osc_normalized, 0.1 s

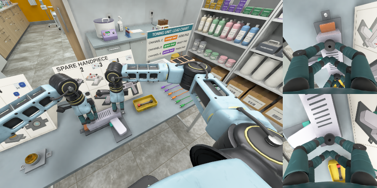R 488 -101 77, 3 9 -100, 96 -29 0, 19, tips 18 -18 130, 19 17 131, -19 6 127, -19 -6 127. L 490 36 80, -2 -9 -100, 98 -20 0, 18, tips 19 17 131, 19 -18 131, -19 -7 127, -19 5 127. Base. Camera 125 -40 536, 61 -34 -72, -49 -87 0

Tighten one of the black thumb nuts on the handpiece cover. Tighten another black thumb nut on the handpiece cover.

[-0.016, 0.020, 0.001, -0.008, 0.021, -0.341, 0.94, 0.000, 0.000, 0.000, 0.000, 0.000, 0.000, 0.000, 0.000, 0.000, 0.000, 0.000, 0.000, -0.015, 0.018, 0.000, 0.018, -0.010, -0.344, 0.93, 0.000, 0.000, 0.000, 0.000, 0.000, 0.000, 0.000, 0.000, 0.000, 0.000, 0.000, 0.000, 0.000, 0.000, 0.000]
